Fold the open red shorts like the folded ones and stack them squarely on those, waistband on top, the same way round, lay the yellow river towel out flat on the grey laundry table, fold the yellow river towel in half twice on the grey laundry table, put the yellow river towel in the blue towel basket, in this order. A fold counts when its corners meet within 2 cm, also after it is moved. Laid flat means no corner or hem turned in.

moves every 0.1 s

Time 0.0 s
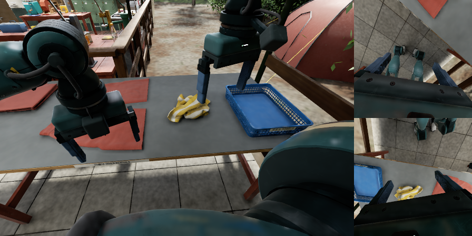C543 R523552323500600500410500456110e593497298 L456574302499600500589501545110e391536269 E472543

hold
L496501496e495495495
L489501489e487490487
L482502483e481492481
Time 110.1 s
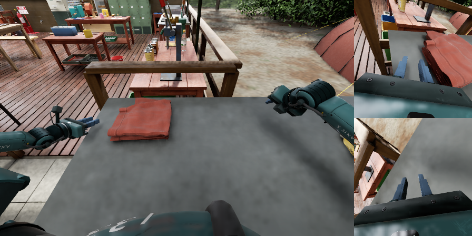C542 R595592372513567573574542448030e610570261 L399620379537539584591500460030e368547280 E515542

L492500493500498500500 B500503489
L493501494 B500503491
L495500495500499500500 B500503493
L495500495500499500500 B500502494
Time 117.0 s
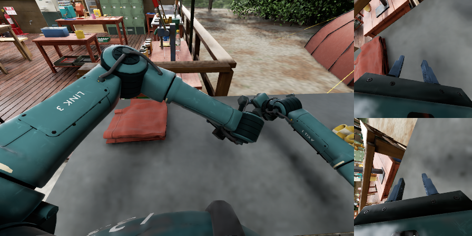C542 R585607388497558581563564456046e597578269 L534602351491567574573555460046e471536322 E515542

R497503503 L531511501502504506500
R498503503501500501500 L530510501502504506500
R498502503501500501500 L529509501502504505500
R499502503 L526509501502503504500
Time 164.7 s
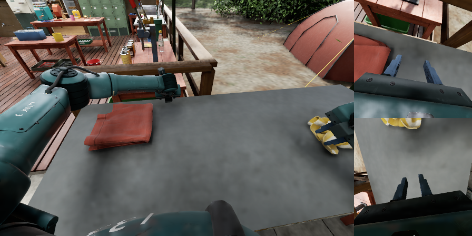C542 R611590324515590542525538411030e624563232 L484609409491572569599500512063e431548328 E515542

L500520503
L499520503
L500521503
L500521503
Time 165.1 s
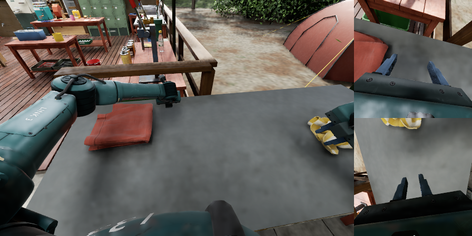C542 R611590324515590542525538411030e624563232 L484618410491572569599501512080e433552328 E515542

L500520503
L500518502
L500517502
L500514502
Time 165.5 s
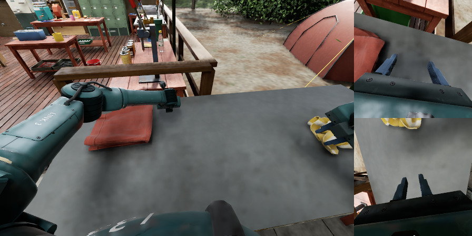C542 R611590324515590542525538411030e624563232 L484625411491572569599501512080e436557327 E515542

L499512502
hold
L500502500
hold
hold
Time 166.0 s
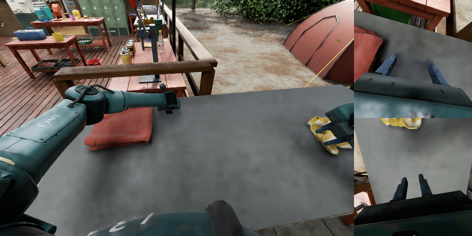C542 R611590324515590542525538411030e624563232 L483628411491572569599501512080e437559327 E515542

L499500500
L496500500
L494500499
L494500499
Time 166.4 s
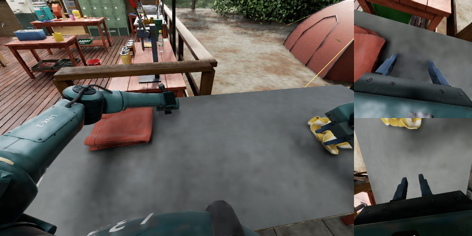C542 R611590324515590542525538411030e624563232 L482628411491572569599501512080e436558327 E515542

L494500499
L494500499
L494500499
L494500500
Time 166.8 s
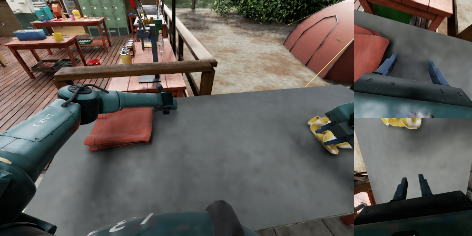C542 R611590324515590542525538411030e624563232 L479628411491572569599501512080e434558327 E515542

L494500500
L494500499
L495500499
L495500499
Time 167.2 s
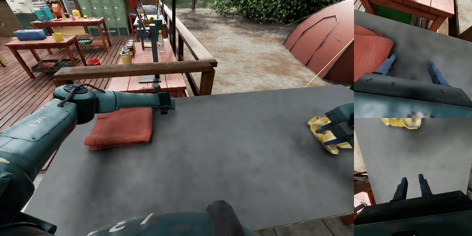C542 R611590324515590542525538411030e624563232 L477628410491572569599501512080e431558326 E515542

L494500500
L494500500
L494500499
L494500499500500499500
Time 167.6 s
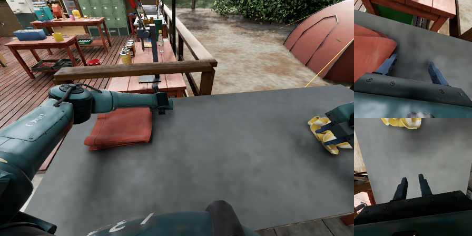C542 R611590324515590542525538411030e624563232 L474628410491572569599501512080e429557326 E515542

L494500499
L495500500
hold
hold
hold
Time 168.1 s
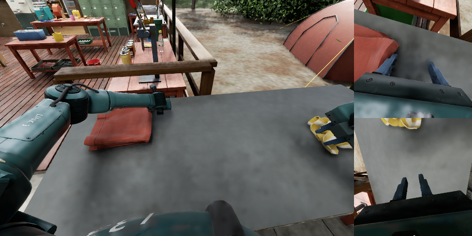C542 R611590324515590542525538411030e624563232 L473628410492572569599500512080e427557326 E515542

L505499500
L511499501
L515499502
L516499502
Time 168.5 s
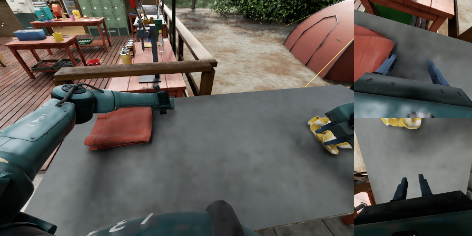C542 R611590324515590542525538411030e624563232 L476628410492572569599500512080e430558326 E515542

L518498501
L519497500
L518496498
L517494497
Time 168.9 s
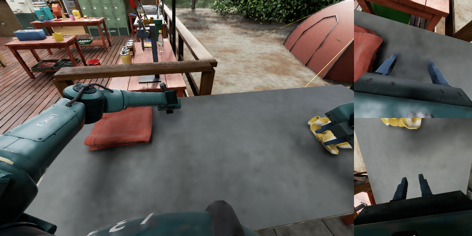C542 R611590324515590542525538411030e624563232 L485626410492572569599500512080e437558327 E515542

L516491496
L516489495
L514487495
L512487495
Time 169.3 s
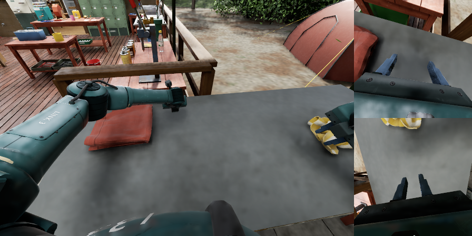C542 R611590324515590542525538411030e624563232 L491621408492572569599500512080e440556327 E515542

L509488495
L507490495500500501500
L504494497
hold
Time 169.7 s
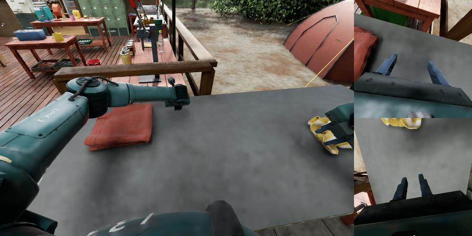C542 R611590324515590542525538411030e624563232 L494618406491572569599501512080e441554328 E515542

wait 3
B500498501
B501496502
B501494502
L500500500 B502492502
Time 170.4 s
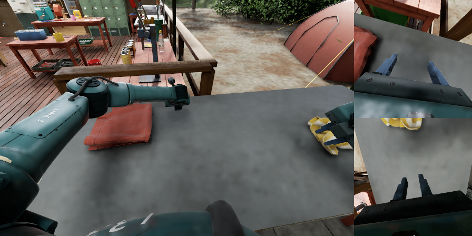C542 R611590324515590542525538411030e624563232 L494618406491572569599500512080e441554328 E515542

B502489503
B503487504
B503485505
B503483506
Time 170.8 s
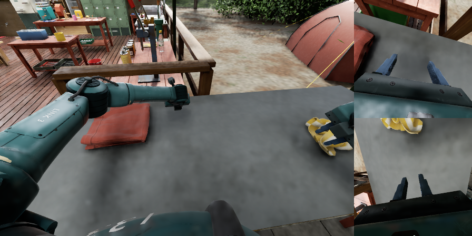C542 R611590324515590542525538411030e625563232 L494618406491572569599501512080e441554328 E515542

B503482506
B504480507
B505478507
B505476508
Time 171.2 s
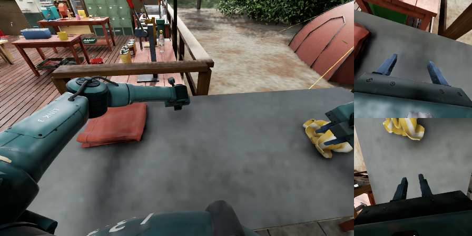C542 R611590324515590542525538411030e624563232 L494618406491572569599500512080e441554328 E515542

B505474508
B506472509
B506471510
B506470510
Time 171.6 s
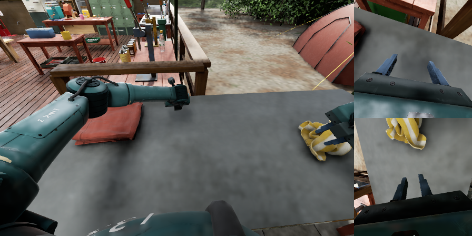C542 R611590324515590542525538411030e624563232 L494618406491572569599501512080e441554328 E515542

B506468511
B507466511
B507465512
B508465512
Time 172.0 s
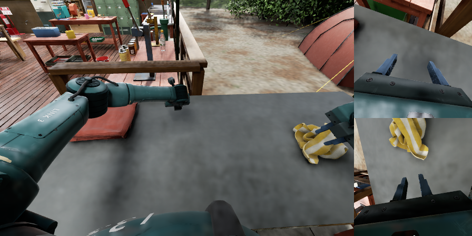C542 R611590324515590542525538411030e624563232 L494618406491572569599501512080e441554328 E515542

B508464512
B508462512
B508461512
B508461513
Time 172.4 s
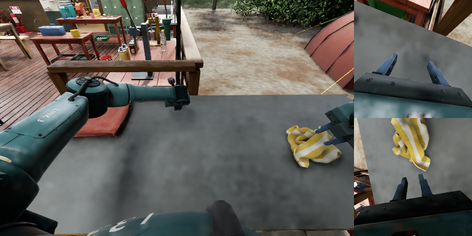C543 R611590324515590542525538411030e626563232 L494618406491572569599500512080e442554327 E515542

B508460513
B508459514
B508459514
B509459514
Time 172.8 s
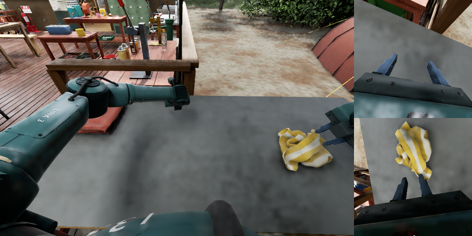C542 R611590325515590542525538411030e624563232 L494618406491572569599501512080e440554328 E515542

B509459513
B509459513
B508459514
B508458514
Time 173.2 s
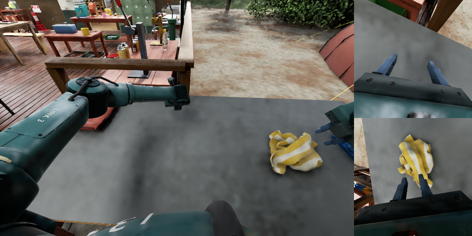C542 R611590324515590542525538411030e626563233 L494618406491572569599501512080e442554327 E515542

B508458514
B509459513
B509460513
B508461513
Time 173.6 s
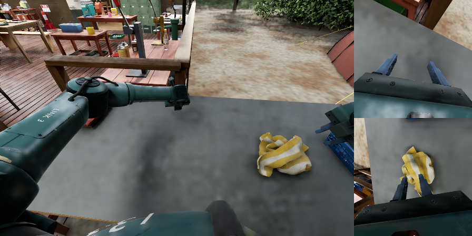C542 R611590324515590542525538411030e624563232 L494618406491572569599501512080e441554328 E515542

B508461513
B508462513
B508463512
B507464512
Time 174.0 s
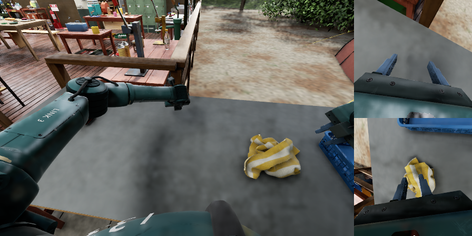C542 R611590324515590542525538411030e626563233 L494618406491572569599501512080e442554327 E515542

B507464512
B507465511
B507467511
B507469510
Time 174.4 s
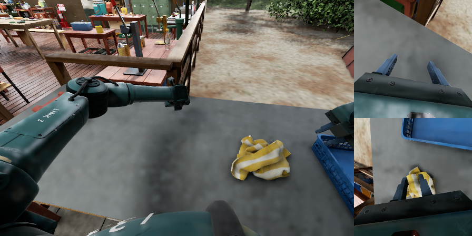C542 R611590324515590542525538411030e624563232 L494618406491572569599501512080e440554328 E515542

B506470510
B506472509
B505473509
B505475508
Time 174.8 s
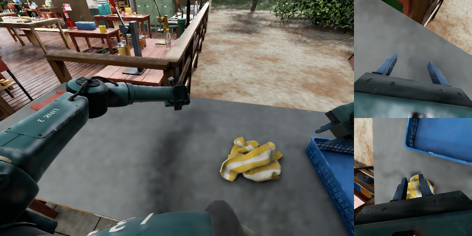C542 R611590324515590542525538411030e624563232 L494618406491572569599501512080e441554328 E515542

B505476508
B504478507
B504480507
B504483506
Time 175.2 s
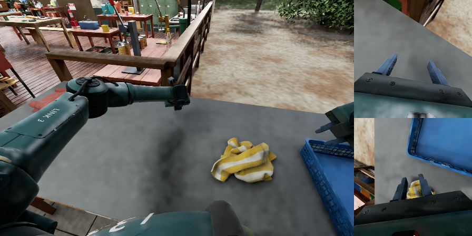C543 R611590324515590542525538411030e625563232 L494618406491572569599501512080e441554327 E515542

B503485505
B502486504
B502488504
B502490504
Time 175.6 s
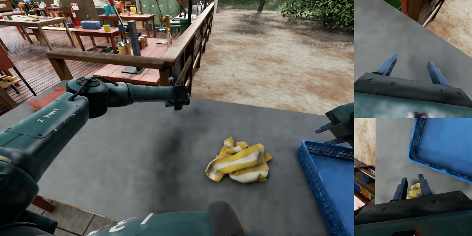C542 R611590325515590542525538411030e624563232 L494618406491572569599501512080e441554328 E515542

B502492503
B501495502
B501497501
hold
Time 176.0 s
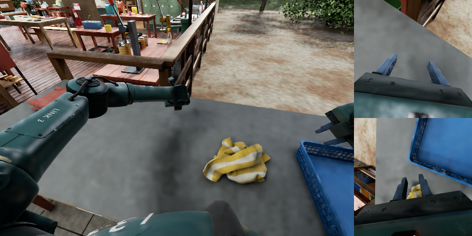C542 R611590325515590542525538411030e624563232 L494618406491572569599501512080e441554328 E515542

hold
hold
hold
E490504
E466512
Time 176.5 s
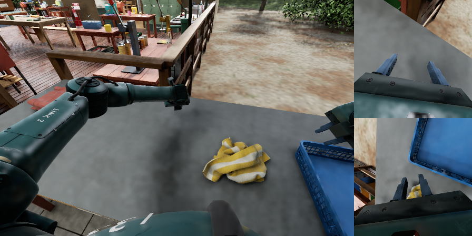C543 R611590325514590542526538411030e624563233 L493618406491572569599501513080e440554327 E515542

E437522
E418528
E420528
E443520
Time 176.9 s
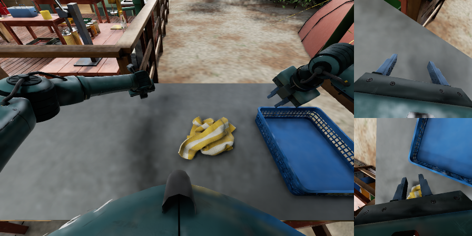C548 R579588356502590545550538422030e618561271 L442616400471572563591501541080e414552309 E498548

hold
hold
hold
hold
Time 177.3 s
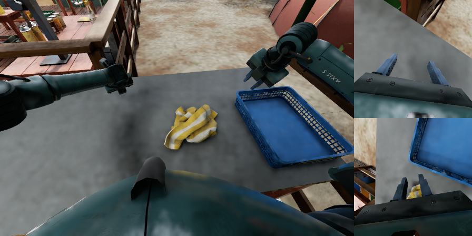C551 R565588364497590544558538428030e613560285 L424615393465572560586501550080e407551300 E492550

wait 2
R499500500499499500520 L502497497500498498469
R497500500499497499500 L503494494500495496500
R496500501498496499500 L504492493499493494500
R496499501498496498500 L504493493499493494500
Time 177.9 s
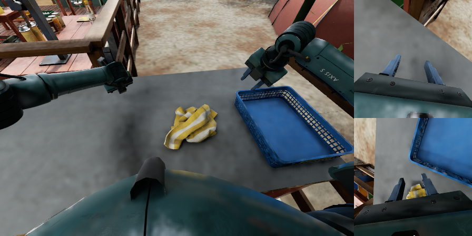C551 R564588365496590543561536429049e612560286 L425613391465574557583496555058e406550300 E492550

R495500501498496498500 L505492492499492494500
R495500500498496498500 L506492491499492493500
R495500500498496499500 L507491490499491493500
R495499501497495499500 L506490490499490492500
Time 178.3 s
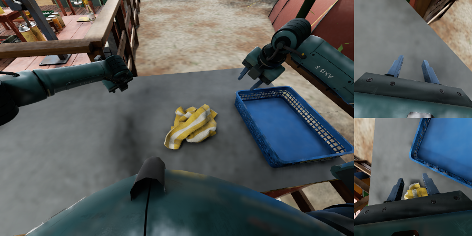C551 R562587365496592540566532432050e610561288 L428610388466578552575489565049e404548300 E492550

R495500501497494498500 L507490489499490492500
R494500500497494498500 L508490489500490491500
R494500500497494498500 L509490488499489491500
R494500501497494498500 L509489488499489491500
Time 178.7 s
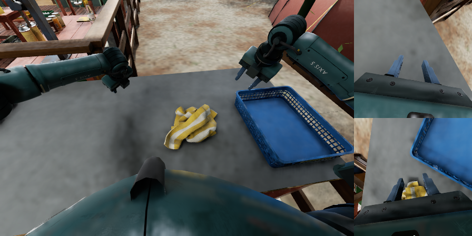C551 R560587365495593536572528436050e608561291 L431606383468582548564482575049e403546299 E492550

R494501501497494498500 L511490487499488490500
R494500500497494498500 L511490486499488490500
R493499500497494498500 L511490486499488490500
R494500500497493498500 L512490486499487489500
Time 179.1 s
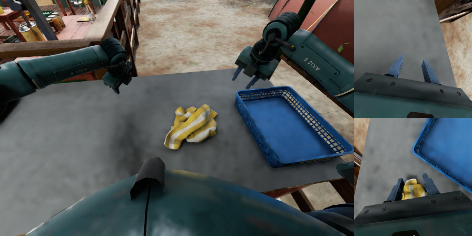C551 R557587365495595531579523443050e605561294 L436601377473588540545474586049e401545298 E492550

R493501501496493498500 L513490485498487489500
R493500501496493497500 L513491485498487489500
R494500500496493497500 L513492485499486489500
R494500500497493498500 L514494484499486489500
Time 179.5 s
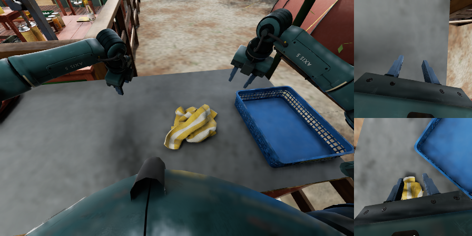C551 R554587366496597525585516450050e602560298 L441597370481592534522470593049e400545298 E492550

R494500500497493498500 L514495483499486488500
R493500500496492497500 L515496483498486488500
R493500500496492497500 L514497484498485491500
R494501500496493498500 L514497483498484493500
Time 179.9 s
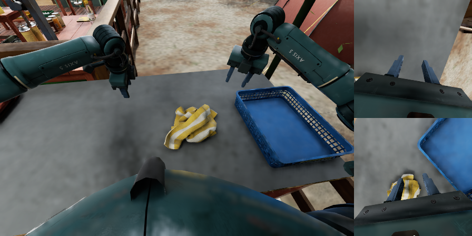C551 R551587366497598519591511460050e598559301 L447595363489595529497470595049e398546297 E492550

R494501500497493498500 L515497483497483495500
R494500500497492499500 L515498483497483496500
R494501501497492499500 L515499483497483496500
R494502500498492499500 L515498483497482496500
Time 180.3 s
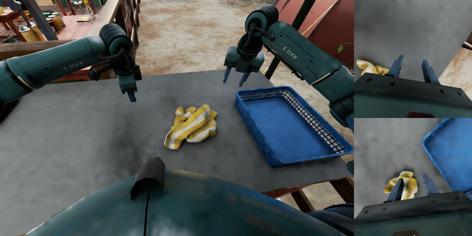C551 R549588366497599515595507468050e595559303 L453594357489597524474474593049e400547298 E492550

R494502500498492499500 L516498483496482496500
R494501500497492499500 L516499482496483496500
R494502500497492499500 L516499483497484496500
R495502500498492499500e498494503 L516499484497484496500
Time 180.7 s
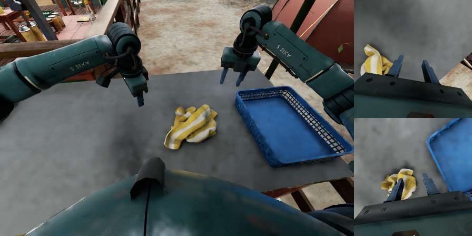C551 R546589366498599510598504481050e593559305 L460594349490598516447481583049e403548299 E492550

R495503500498492499500e498493503 L517498484497484497500
R495502500498493499500e497493504 L517499484497484497500
R495503500498493499500 L516499485497485497500
R496503500498493499500 L515499485497486497500e507501503
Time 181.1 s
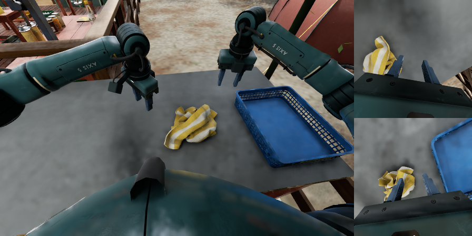C551 R544590366498600507600502492050e592556307 L467593342492599510429487569049e407549300 E492550

R496503500498494500500 L515499486498486497500e505494503
R496503500498494500500 L515500486498487497500e505494503
R496503499498494499500 L515499487498488497500
R496502499498494499500 L514499487497488497500
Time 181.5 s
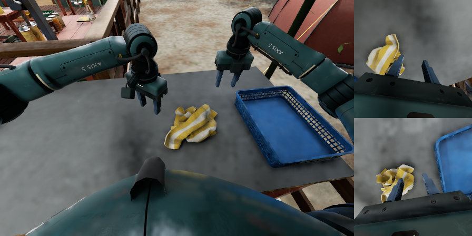C551 R542591366498600504600501501050e590556308 L473592336495600505416493554049e409548301 E492550

R497502500498495499500 L513500488498488497500
R498502500499495499500 L513500489498489498500
R497503500499496500500 L512500490498490498500
R497502500499496500500 L511500490498491498500
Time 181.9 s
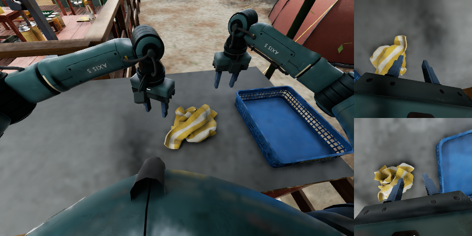C551 R541592366499600502600501508050e588556309 L479592331498600502408497540049e411549302 E492550

R497502500498496499500 L510500491498492498500
R498501500499496499500e499496502 L509500492499493498500e503497500
R499501500 L506500495499495499500
hold
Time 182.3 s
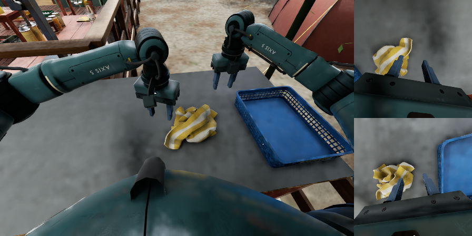C551 R540593366500600500599500513050e587555310 L482593328500600500405500530049e412549303 E492550

hold
hold
L500506499500499500497
L501513498500498500500
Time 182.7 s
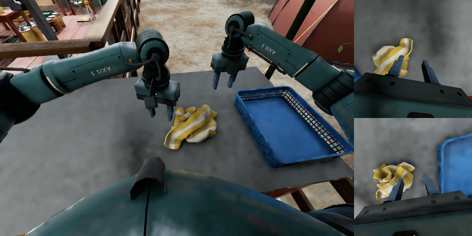C551 R540593366500600500599500513050e587555310 L482594327500600500404500529046e413550303 E492550

L501520497500497500500
L502523496500496500500
L502525496501496500500
L502526495500496500500
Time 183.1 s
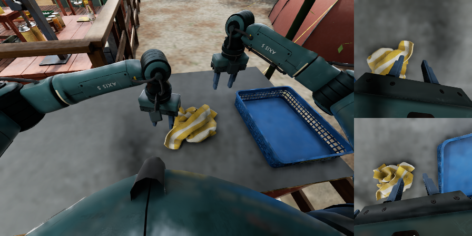C551 R540593366500600500599500513050e587555310 L483604326500600500403500523046e412554302 E492550

L502525496500495500500
L501524496500496500500
L502520497500497499500
L501516498500497500500
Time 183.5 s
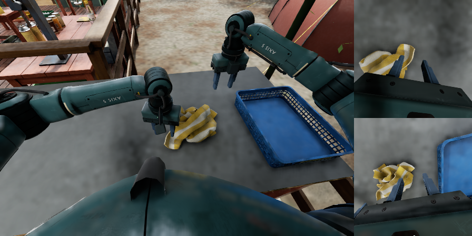C551 R540593366500600500599500513050e587555310 L484613324500600500402500518046e412560300 E492550

L500509499
L500503499
hold
L500500500
hold
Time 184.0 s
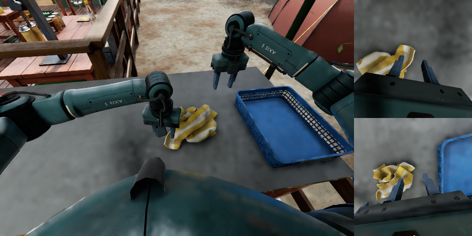C551 R540593366500600500599500513050e587555310 L484615324500600500401500517046e413561300 E492550

L500502500
L500505500
L500506500
L501506500
